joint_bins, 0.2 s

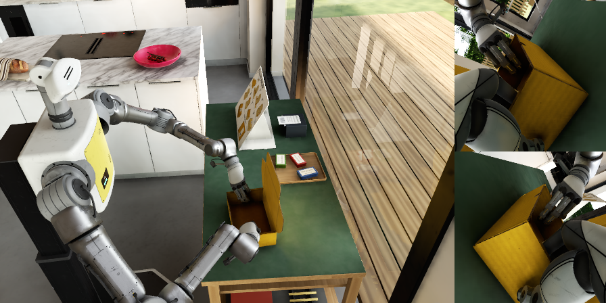R joints 26 38 -39 103 71 -48 -64, 614 -107 852, 42 21 -88, -10 98 19, 4, tips 17 42 132, 25 62 134, 6 62 134, -11 47 61. L joints 29 45 -46 104 76 -41 -62, 611 131 851, 42 -20 -88, 8 98 -19, 7, tips 17 -39 133, 25 -62 134, 7 -62 134, -11 -47 60. Torso joints 808. Base. Camera 469 -966 1967, 5 79 -61, 99 -11 -5

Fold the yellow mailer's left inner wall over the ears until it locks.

128 129 129 132 127 127 131 6 127 109 136 129 136 130 128 138 132 128 128 128 128 130 129 132 126 127 132 20 128 131 129 128 127 128 128 127 128 128 128 128 128 128 128 128
